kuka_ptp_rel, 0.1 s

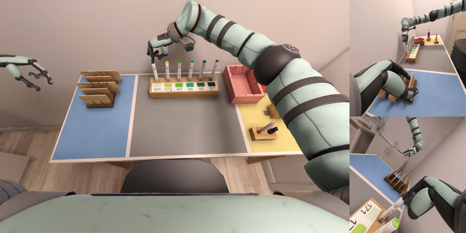R joints 84 22 -64 52 -76 70 101, 555 82 170, -9 27 -96, -3 96 28, 0, tips 17 37 67, 14 45 106, 5 36 63. L joints 98 94 -120 74 -42 94 87, 405 438 206, -43 -36 -83, -64 76 0, 15, tips 13 -20 104, 13 -59 105, 6 -36 62. Torso joints 248. Base. Head 0 57. Camera 117 1 553, 44 0 -90, 0 -100 0

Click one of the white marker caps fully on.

R: PTP_REL {A1 0.52, A2 0.35, A3 -0.61, A4 0.86, A5 -0.53, A6 -0.07, A7 1.26}
R: SET_index({index_x 0.2, index_y 1.2, index_z -0.2})
L: PTP_REL {A1 0.22, A2 0.50, A3 0.00, A4 0.61, A5 -0.16, A6 -0.23, A7 0.19}
L: GRIP(15.6)
